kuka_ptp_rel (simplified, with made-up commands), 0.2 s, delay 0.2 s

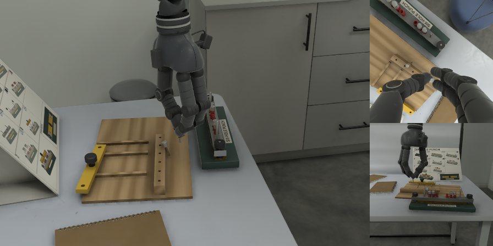R joints 111 7 -110 93 -69 23 33, 734 142 118, -6 5 -100, -80 59 7, 1, tips 0 -13 177, 15 7 177, -15 13 179. Torso joints 452. Camera 504 907 553, 25 -84 -48, -96 -26 -3

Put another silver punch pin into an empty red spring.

PTP_REL {A1 1.01, A2 1.01, A3 -0.99, A4 1.50, A5 0.60, A6 0.52, A7 -8.06}
GRIP(0.1)
